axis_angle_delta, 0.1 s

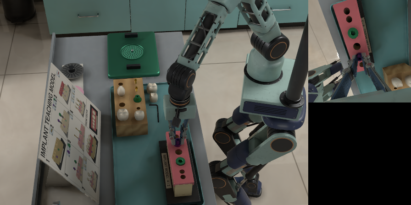R 295 416 123, 0 1 -100, 95 31 0, 15. Camera 155 1427 1318, 15 -69 -71, -98 -21 0

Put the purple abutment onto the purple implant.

position: 0.0 -0.1 0.0; rotation: -0.19 -0.98 0.00 0.5; gripper: 3.3
